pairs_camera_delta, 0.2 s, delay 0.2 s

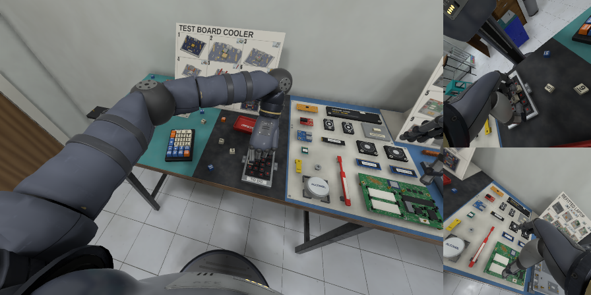R 420 18 365, 0 62 79, 32 -74 58, 96, tips 15 -12 123, 21 106 124, 4 106 125, -13 107 122, -28 104 102. L 107 18 557, 3 53 85, 28 -82 50, 20, tips 17 -23 107, 16 -73 111, 6 -43 74, -10 -40 66, -21 -39 59. Base. Camera 1334, 0 -62 -78

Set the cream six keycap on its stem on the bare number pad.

R: position x=-1 y=+0 z=-1 rotation rx=+0.1 ry=+0.0 rz=+0.0 | L: position x=-38 y=-20 z=-10 rotation rx=-6.9 ry=-7.7 rz=-8.2 grip=-8 thumb thumb_x=+0 thumb_y=-4 thumb_z=+0 index index_x=+1 index_y=+7 index_z=-3 middle middle_x=+0 middle_y=+0 middle_z=+0 ring ring_x=+0 ring_y=+0 ring_z=+0 little little_x=+1 little_y=+0 little_z=-1 | base forward=+0 left=+0 turn_left=+0.0
